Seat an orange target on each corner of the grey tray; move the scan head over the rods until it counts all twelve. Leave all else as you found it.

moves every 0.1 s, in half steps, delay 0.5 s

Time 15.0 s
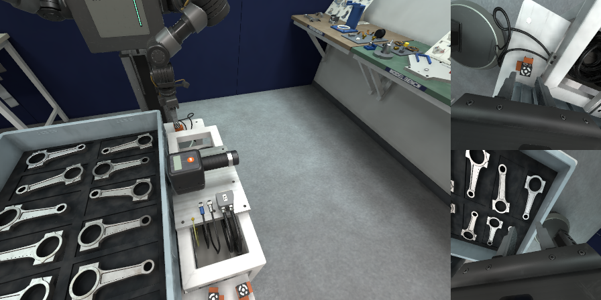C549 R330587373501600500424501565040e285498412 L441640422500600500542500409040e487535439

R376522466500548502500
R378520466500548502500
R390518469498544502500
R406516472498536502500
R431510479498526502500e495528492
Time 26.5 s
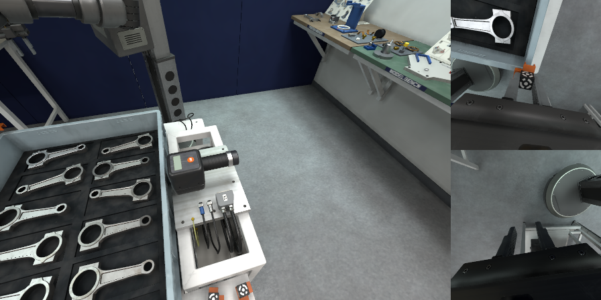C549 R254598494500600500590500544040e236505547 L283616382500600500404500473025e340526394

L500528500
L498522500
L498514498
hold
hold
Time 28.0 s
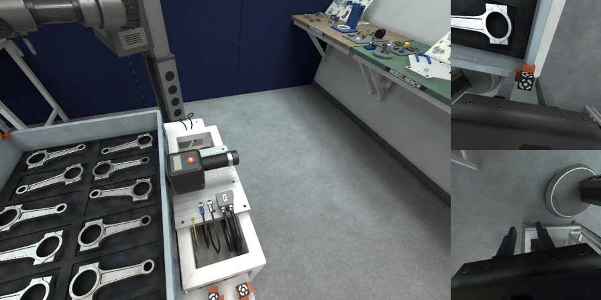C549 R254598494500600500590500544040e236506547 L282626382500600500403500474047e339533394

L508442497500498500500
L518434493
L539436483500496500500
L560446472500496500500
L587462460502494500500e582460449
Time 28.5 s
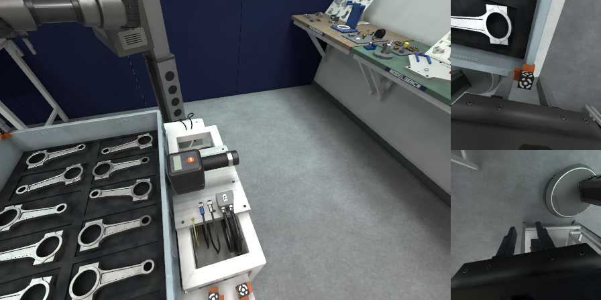C549 R254598494500600500590500544040e236505547 L282624382500600500403500474047e340532394

L604476451502492498500e594468446
L616484446502490498500e606476445
L616486446500490500500e610482449
L618486446500492500500
L618484446500492500500
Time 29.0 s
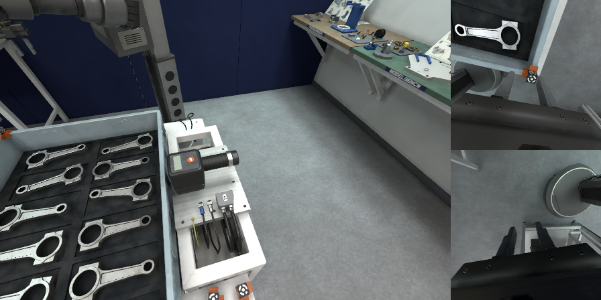C549 R254598494500600500590500544040e236505547 L291610378500600499404499472047e348522389

L618486446500492498500
L616488446500490498500
L604488451500492500500
L589490460500494500500
L566492470500496500500e556496496
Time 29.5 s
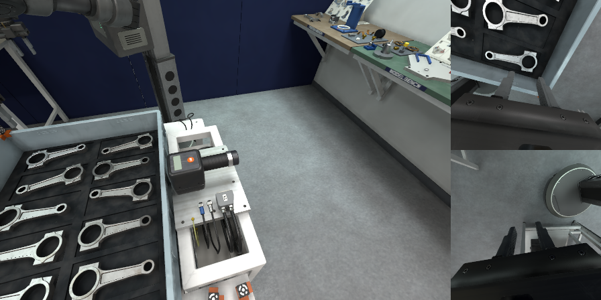C549 R254598494500600500590500544040e236506547 L318606365500600500406499465047e373516377

L541494481500496498500e532494500
L521496489e514494501
hold
hold
hold
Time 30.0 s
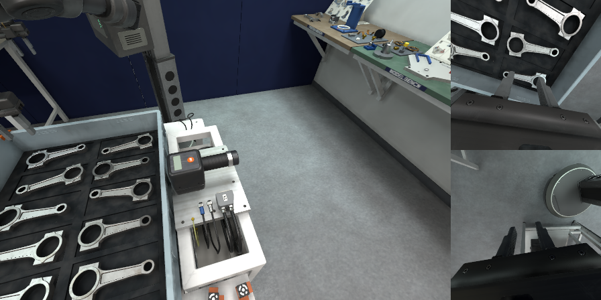C549 R255598494500600500590500544040e236506547 L343603353499600500409499459047e397516371

hold
B499500498
B495500493
B488500485
B481500477
L500496506 B475501469
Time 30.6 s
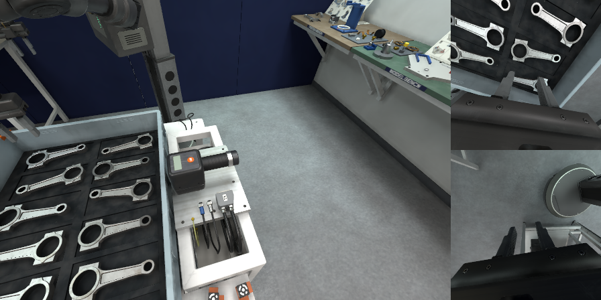C549 R255598494500600500590500544040e236505547 L347603351500600500409500458047e402515371

B469501461
R502498504 B464502455
B459502450
R502498502 B453502443
L502498502 B448503438
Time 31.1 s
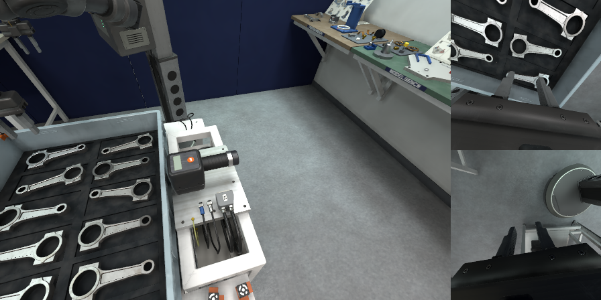C549 R257598503500600501592500540040e240505555 L343603356500600500408500462047e400515373

R502498502 B443504430
B440504425
B438504424
L500500500 B435505420
L500500498 B432505417
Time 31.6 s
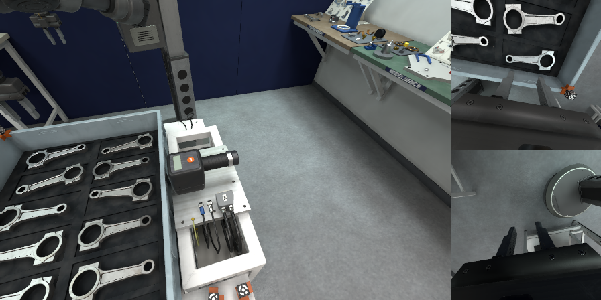C549 R273598536500600501597500523040e263505589 L330603377500600500402500479047e390515383

R502500500 B430506415
B428506413
B429506413
B429506414
B430506415
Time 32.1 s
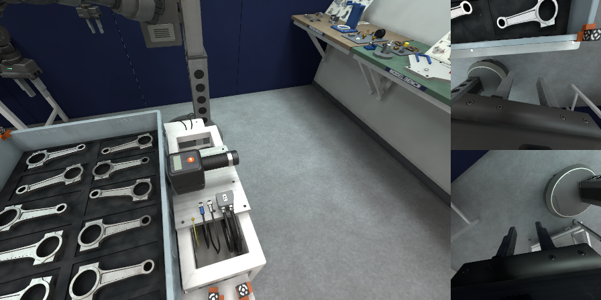C549 R308598582500600500600500495040e312505634 L319603413500600500400500507047e378515401

B431506417
B434506420
B436505422
R498500498 B437505425
B442505431
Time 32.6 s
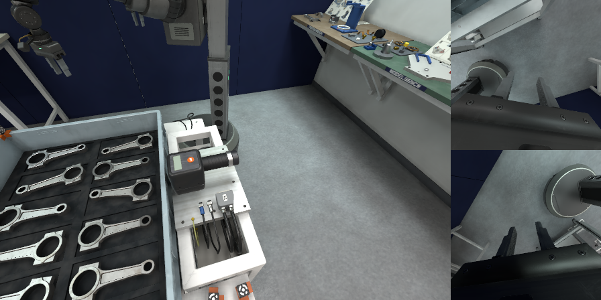C549 R362598620500600500593500464040e382506668 L319602456500600499407500538047e371515426

B445504433
B450504440
R496500500 L498502498 B455503446
L498502498 B460503453
B467502462
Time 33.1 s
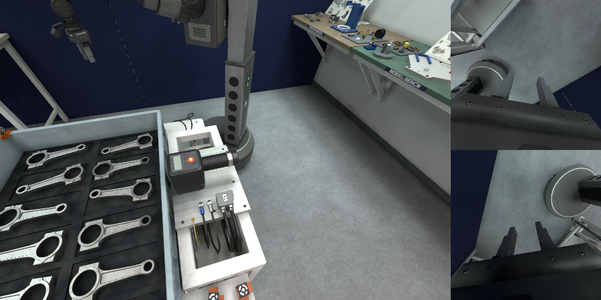C549 R420598638500600500579500439040e453506678 L332602493500600499422500563047e373515450

R496500498 L498502498 B472502469
B478502477
B485501485
R496500500 L498502498 B491501492
hold
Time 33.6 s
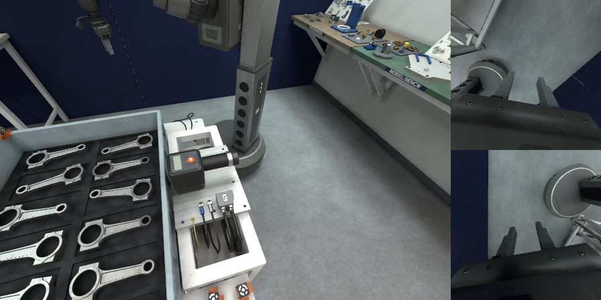C549 R463598640500600500564500424040e506506672 L347602516500600500437500578047e378515467

R496502500 B497501497
B495501495
B490501493
B486501493
B482501493
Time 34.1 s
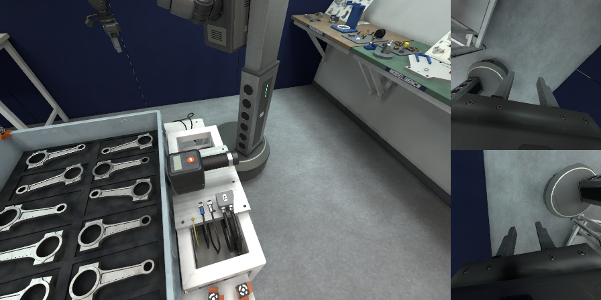C549 R477598638500600500559500419040e526505666 L353602522500600500442500582047e382515472

B479501494
B475501494
B471501493
B467501493
B463501492
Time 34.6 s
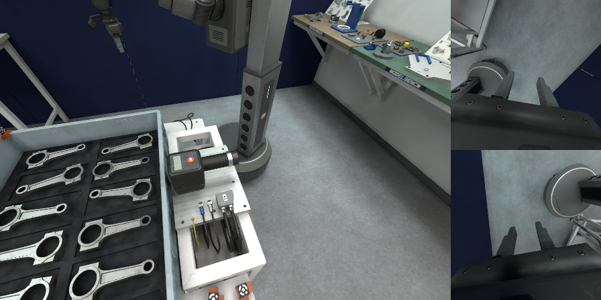C549 R483598636500600500557500418040e532506663 L357603524500600500445500583047e384515472

B460500490
B457500488
B454500486
B450500483
B448500481
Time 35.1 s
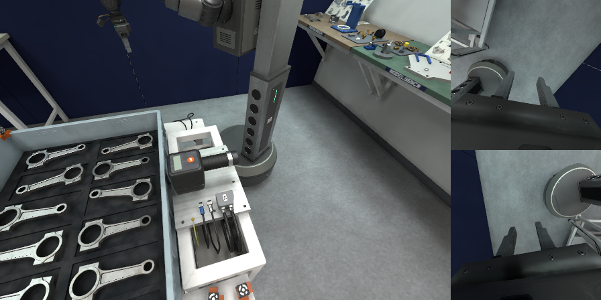C549 R501598629500600500552500415040e550506654 L368603524500600500449500586047e391515471

L500498498 B444500478
R502498498 L500498500 B441500475
B438500473
B436501471
B434501469
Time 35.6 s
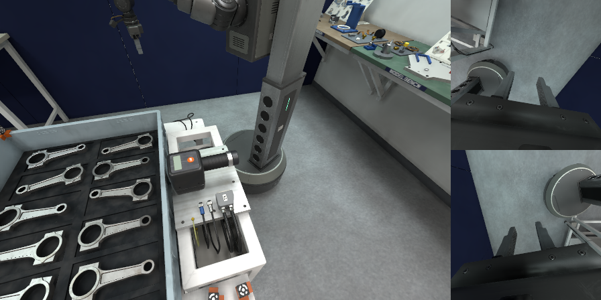C549 R525598614500600500546500411040e576506636 L385603519500600500456500590047e405515465

B432501468
B431501467
R500500500 B429501464
B427502463
B425502462
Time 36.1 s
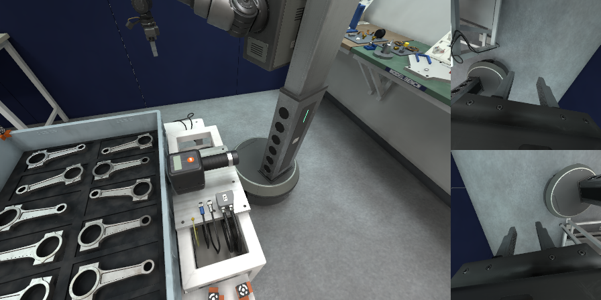C549 R558598592500600500537500407040e609505609 L408603511500600500465500594047e422515456

B423502462
L502498498 B423502462
B422502461
B421503461
B419503461
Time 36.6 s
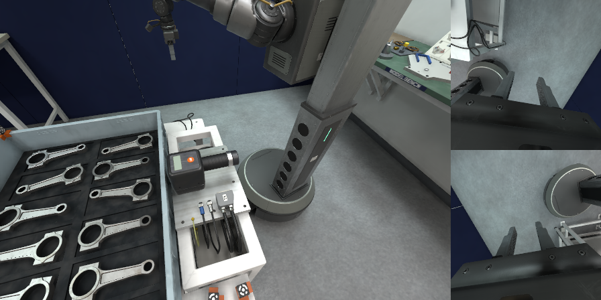C549 R593598562501600500525500403040e645506574 L435603501500600500477500597047e441515444

B420503461
R500498498 B420503462
B420503461
B420503462
B420503463
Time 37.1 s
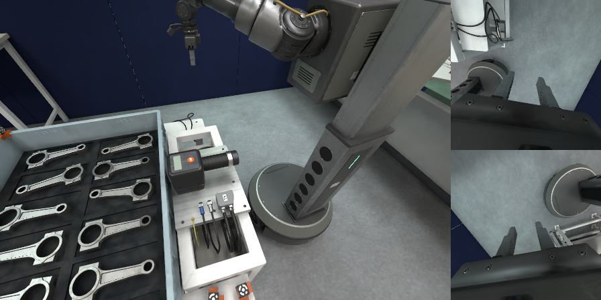C549 R627598525501600500512500401040e681506529 L462603486500600500490500600047e461515428

B421503462
B421503463
B423503464
B425502465
B427502465
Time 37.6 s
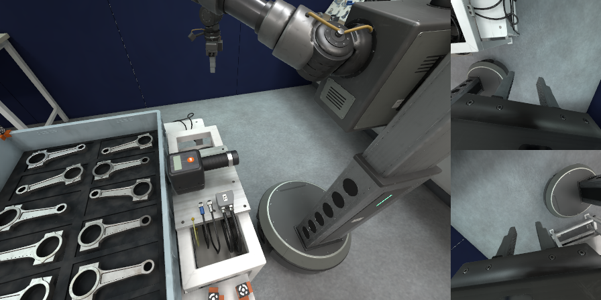C549 R656598482500600500498500400040e710506479 L488603466500600500504500600047e478515410

B427503465
B429503465
B431502468
B433502470
B435502469
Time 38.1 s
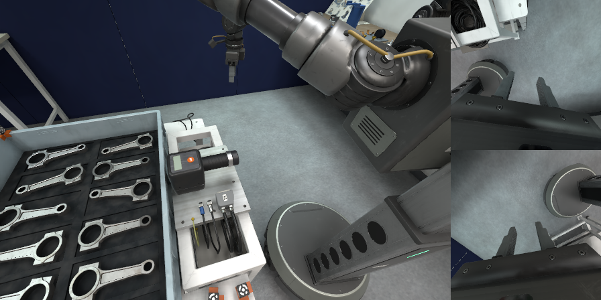C549 R679598437500600500485500401040e731506426 L509602443499600500517500598047e493515389

B438502469
B440502471
L500500500 B443502473
B446502475
B449501477
